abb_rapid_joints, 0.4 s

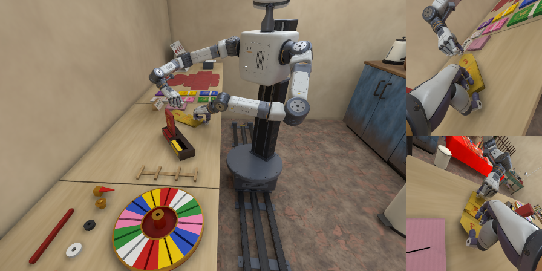R joints 67 51 -73 78 120 -77 -82, 541 -231 45, -2 13 -99, -19 97 13, 18, tips 17 24 106, 17 70 108, 6 43 74, -10 41 66, -21 39 60. L joints 53 28 -69 97 77 -46 -25, 503 -55 6, 5 -25 -97, -19 95 -25, 12, tips 18 -28 106, 17 -66 108, 7 -44 75, -9 -40 66, -21 -39 59. Torso joints 614. Base. Camera 1094 689 525, -53 -65 -54, -76 65 -4
T_ROB_R: MoveAbsJ [67.4,50.5,-73.2,77.8,120.4,-77.1,-82.4], vmax, fine, tool0;
T_ROB_R: g_MoveTo 17.6;
T_ROB_R: Set_thumb [16.6,24.2,106.3];
T_ROB_R: Set_index [16.8,69.9,107.9];
T_ROB_R: Set_middle [6.4,43.5,73.9];
T_ROB_R: Set_ring [-9.7,40.6,65.6];
T_ROB_R: Set_little [-21.4,39.1,59.7];
T_ROB_L: MoveAbsJ [52.6,27.9,-69.1,96.6,76.7,-45.9,-24.6], vmax, fine, tool0;
T_ROB_L: g_MoveTo 11.7;
T_ROB_L: Set_thumb [17.6,-28.1,106.4];
T_ROB_L: Set_index [17.3,-66.0,107.7];
T_ROB_L: Set_middle [6.5,-43.5,74.7];
T_ROB_L: Set_ring [-9.4,-40.2,66.0];
T_ROB_L: Set_little [-21.2,-38.8,59.4];
Set_torso [614.1];
Set_base [0.0,0.0,0.0];

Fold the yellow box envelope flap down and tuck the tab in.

T_ROB_R: MoveAbsJ [66.6,49.4,-73.0,74.6,120.8,-77.9,-84.5], vmax, fine, tool0;
T_ROB_R: g_MoveTo 17.7;
T_ROB_R: Set_index [16.7,69.9,107.9];
T_ROB_R: Set_middle [6.4,43.5,74.0];
T_ROB_R: Set_little [-21.1,39.1,59.8];
T_ROB_L: MoveAbsJ [52.3,27.5,-69.6,95.8,76.5,-45.9,-25.1], vmax, fine, tool0;
T_ROB_L: g_MoveTo 13.8;
T_ROB_L: Set_thumb [17.6,-28.0,106.5];
T_ROB_L: Set_index [16.3,-69.3,110.7];
T_ROB_L: Set_middle [6.5,-43.5,74.8];
T_ROB_L: Set_ring [-9.4,-40.1,65.9];
T_ROB_L: Set_little [-20.9,-38.8,59.5];
